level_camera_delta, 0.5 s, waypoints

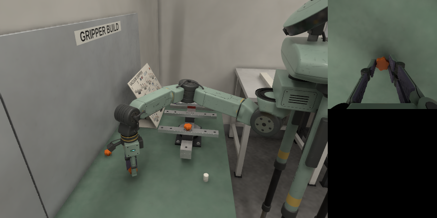R -132 598 657, 0 100 0, -35 0 94, 32. Base. Camera 644, -1 45 89, 100 1 0

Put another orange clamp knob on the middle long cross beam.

R549400556500443500488 B500500500
